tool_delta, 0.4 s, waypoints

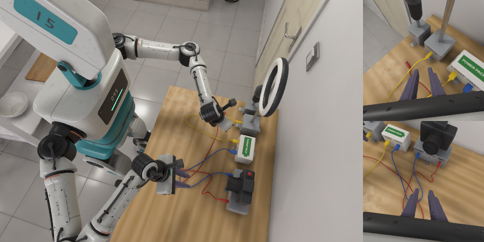R -1 826 157, 47 88 0, -1 0 -100, 28. L 196 880 446, 41 86 29, 58 0 -81, 27. Base. Camera 1827, -2 89 46, 100 2 0

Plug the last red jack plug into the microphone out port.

R500500500 L525451527525499459500 B500500500
